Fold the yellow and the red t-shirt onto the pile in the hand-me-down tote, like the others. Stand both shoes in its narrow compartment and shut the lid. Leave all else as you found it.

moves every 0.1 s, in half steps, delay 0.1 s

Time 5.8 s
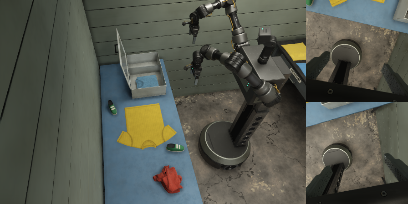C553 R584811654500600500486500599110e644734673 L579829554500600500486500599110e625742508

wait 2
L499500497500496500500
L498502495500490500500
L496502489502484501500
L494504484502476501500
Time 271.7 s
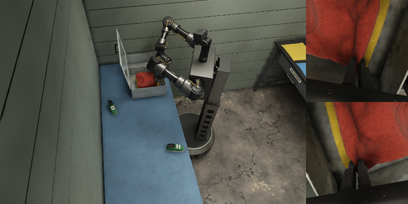C553 R504913654475596491404474486006e536812710 L509913622473596502595526514007e503812577

hold
R500498500500500500514 L500500500500500500513
R500498500500500500534 L500498500500500500533
R500496500
L500496500
hold
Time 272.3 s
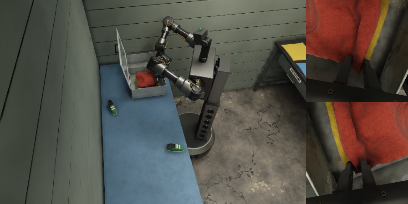C553 R504913654475596491404474486031e536812710 L509913622473596502595526514039e503811577

R500498500 L500496500
hold
hold
hold
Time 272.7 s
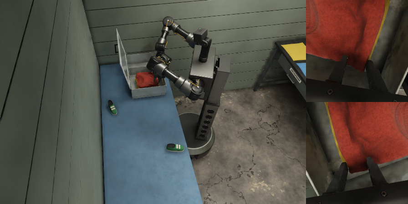C553 R504912654475596491404474486040e537811710 L509912622473596502595526514040e503811577

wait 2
R502488501501500498500 L501488498499500497500
R504474502502500496500 L503474499
R504452502501498494500e510450493 L503452499501500494500
R504436502501498489500e513440491 L505438498501500489500
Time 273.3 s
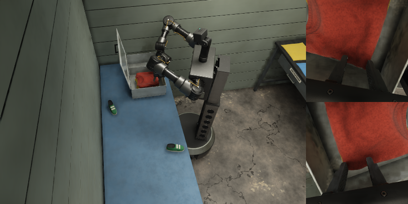C553 R505908655477597491404476486040e537807709 L510908622475597502596524514040e503808576

R504424502502500486500 L504426495500500485500
R504424502503500484506 L505424494501500483507
R504428502504504486500 L502430492501500487500
R500434500502508490514 L497438488500502491514
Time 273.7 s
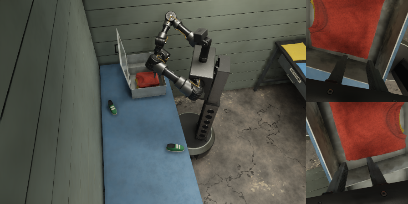C553 R505893655487599493402486486041e541795707 L510893621485599503598514514046e501799568

R498440499502510492500 L492446479497504492500
R497442501503510495507 L487444470497504492507
R496444500503512495500 L479446459499504493500e492458446
R492446498503512495507 L473448450498502495507e493456439
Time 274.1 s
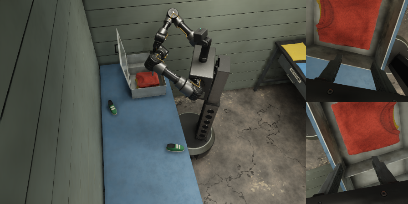C553 R505881655490599495401490493061e543787705 L508882616490599502599510512061e499791559

R490448498503512495500 L466452440498504495500e499446431
R490452498503510493507 L464456435498504495507e500450428
R488456497503510495500 L458458428498504495500e498460420
R486460496503510495507 L455462422499502493508e492474413
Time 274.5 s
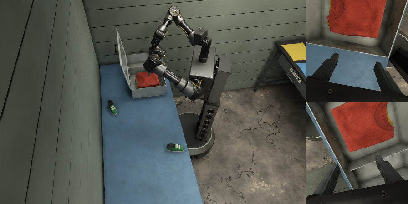C553 R503872655494600498400494500075e544781701 L501873603493600501599506509075e499782545

R485464495503512495500 L448468412499504493500
R485468495503512495506 L444474406496504494505
R485476495503510495500 L444480406496504494500
R486482496503510495500 L449486415498502495500
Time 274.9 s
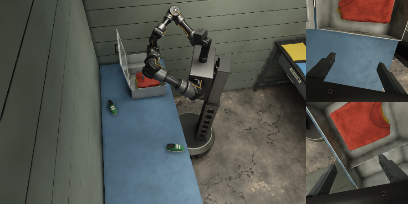C553 R500865654498600499400498508088e544777697 L490867586498600500600502506088e497779527

R490490498 L461492436
R492494498501504498500 L474496457
L488498479498500499500
R499500502500502500503 L496498494498500499503
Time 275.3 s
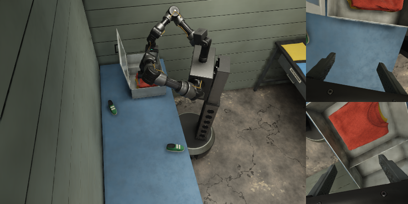C553 R498864653500600500401500511088e542777695 L484866576500600500600500506088e497780518

Re502494496
R500500500500500500500
hold
hold
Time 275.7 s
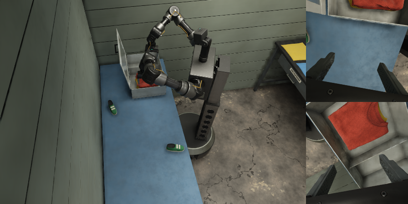C553 R498864654500600500401500512091e543776694 L484866576500600499600500506091e497780518

hold
hold
R502500501
B500500501
B500500509
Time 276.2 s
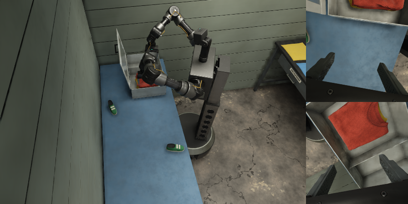C553 R498864654500600500401500512091e543776694 L484866576500600499600500506091e497780518

B500500524
R499500497 B500500542
L501500494 B500500557
R497498492 B500500567
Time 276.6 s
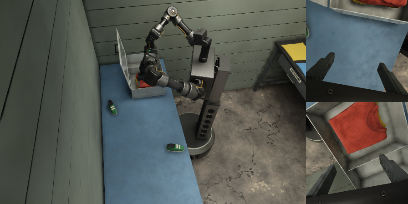C553 R493864645499600500400500504091e531776687 L485866566500600499599500514091e504780507

L501500494 B500500572
B500500569
B500500564
B500500552
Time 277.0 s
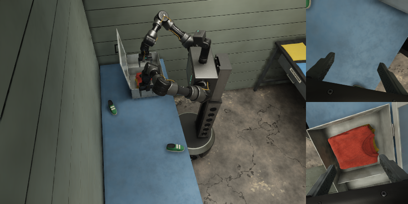C553 R482864620500600500401500484091e512776669 L490866541500600499594500533091e520780487

L500500504 B500500538
R501500503 B500500520
R500500504
R501502507 L499498506
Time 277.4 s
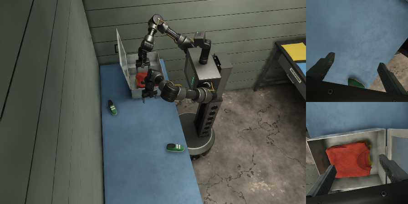C553 R479864607500600500403500475091e506776662 L494866530500600500591500542091e527780481

hold
hold
hold
L502502486500496500500
